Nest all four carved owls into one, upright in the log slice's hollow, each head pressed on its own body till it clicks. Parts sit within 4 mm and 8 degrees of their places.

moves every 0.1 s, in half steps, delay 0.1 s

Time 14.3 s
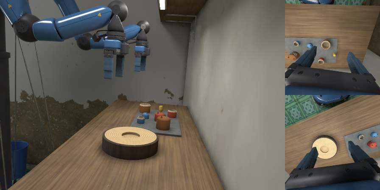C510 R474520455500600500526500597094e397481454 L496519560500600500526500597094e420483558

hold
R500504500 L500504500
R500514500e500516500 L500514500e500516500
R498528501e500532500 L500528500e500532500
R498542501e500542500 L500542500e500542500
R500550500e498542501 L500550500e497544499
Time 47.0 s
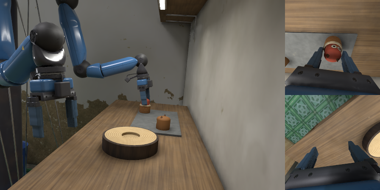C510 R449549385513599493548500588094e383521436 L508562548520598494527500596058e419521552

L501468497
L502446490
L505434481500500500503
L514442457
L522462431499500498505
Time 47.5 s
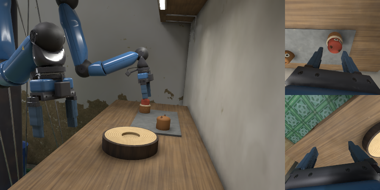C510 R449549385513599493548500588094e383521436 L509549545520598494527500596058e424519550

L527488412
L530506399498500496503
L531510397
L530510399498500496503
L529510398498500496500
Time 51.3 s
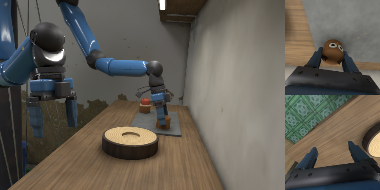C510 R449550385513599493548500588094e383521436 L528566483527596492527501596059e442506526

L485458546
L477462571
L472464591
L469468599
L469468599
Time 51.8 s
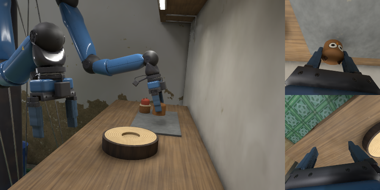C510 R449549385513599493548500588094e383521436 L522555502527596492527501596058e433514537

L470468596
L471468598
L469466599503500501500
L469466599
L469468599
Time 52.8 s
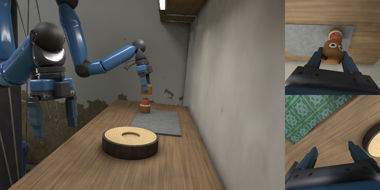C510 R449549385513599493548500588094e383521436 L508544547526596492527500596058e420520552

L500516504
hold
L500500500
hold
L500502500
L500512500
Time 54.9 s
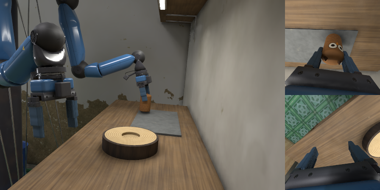C510 R449549385513599493548500588094e383521436 L508553544526596493527500596059e416521551

L489474411
L491488399
L491492395
L491492395
L489492396
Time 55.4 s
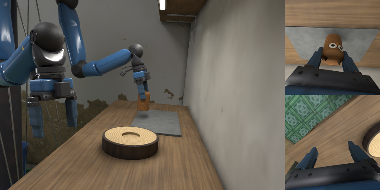C510 R449549385513599493548500588094e383521436 L505549517526596493526500596059e418520545

L488492394
L488492394
L488492394
L490492393
L491492395
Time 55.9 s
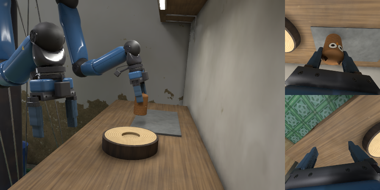C510 R449549385513599493548500588094e383521436 L502547488527596493526499596058e424517534

L489492396
L489490396
L488490394
L488492394
L489492396
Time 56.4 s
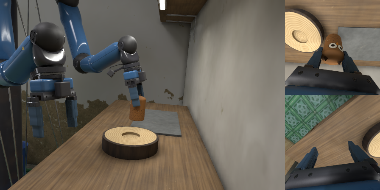C510 R449549385513599493548500588094e383521436 L499545459526596493526500596058e429510518

L488490394
L490490397
L490492408
L493496424
L496504451
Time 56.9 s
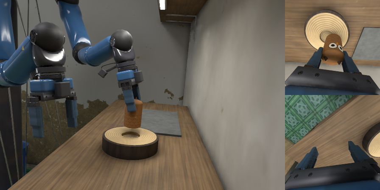C510 R449550385513599493548500588094e383521436 L496544432526596493526499596058e434498501

L497512479
L498510495
L500504500
hold
hold
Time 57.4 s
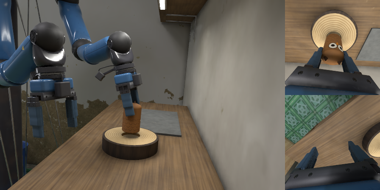C510 R449549385513599493548500588094e383521436 L495546430526596493527500596058e434496499

L501504502
L503512501
L503522501
L501526502
L500522500
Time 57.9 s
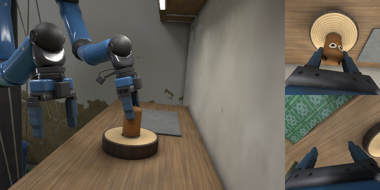C510 R449549385513599493548500588094e383521436 L496550430526596493527500596058e434496499

L500516500
hold
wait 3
L500502500500500500523
hold
hold
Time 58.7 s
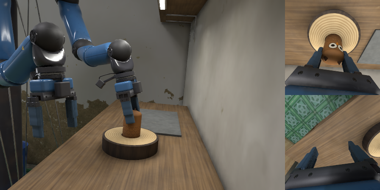C510 R449549385513599493548500588094e383521436 L496552430527596493527500596058e434496499

hold
L500500500
hold
hold
hold
hold
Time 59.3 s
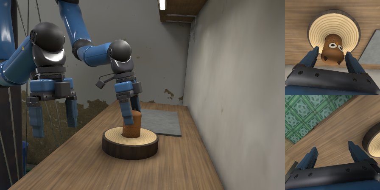C510 R449549385513599493548500588094e383521436 L496552430527596493527500596081e434496499

L500488500
L500476500
L500454500
L497438503
L490438513
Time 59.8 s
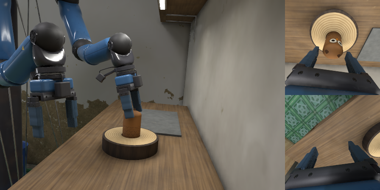C510 R449550385513599493548500588094e383521436 L496543430527596492527500596081e434496499

L478452525
L463470545
L450484561
L442492571
L441494574
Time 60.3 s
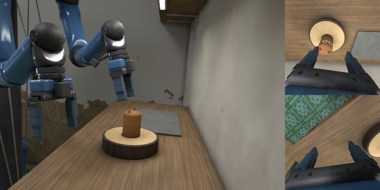C510 R449550385513599493548500588094e383521436 L485535443527596492527500596081e426507509

L445496568
L453498558
L466498541
L480498524
L492500512
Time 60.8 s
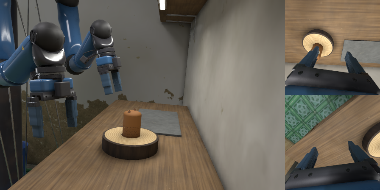C510 R449549385513599493548500588094e383521436 L474534457527596492527500596081e418514519

L497502503
hold
hold
hold
hold
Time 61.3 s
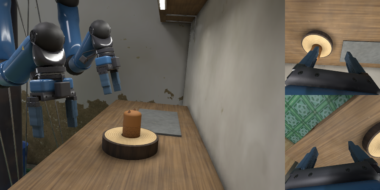C510 R449549385513599493548500588094e383521436 L474534457527596493527500596081e418515520

hold
hold
hold
hold
hold
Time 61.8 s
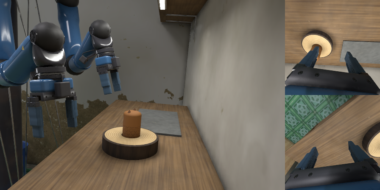C510 R449549385513599493548500588094e383521436 L474534457527596493527500596081e418515520

done
